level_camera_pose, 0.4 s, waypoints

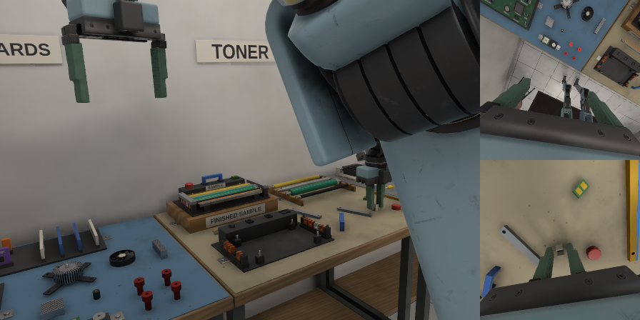R 392 364 983, 1 100 0, 91 -1 42, 26. L -166 -3 500, 0 100 0, 69 0 73, 110. Base. Camera 384, -1 21 98, 100 5 0
R598591496501600500591499542026 L458499375500600500569500573110 B500500500

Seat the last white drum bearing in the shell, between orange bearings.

R598591496501600500591499542000
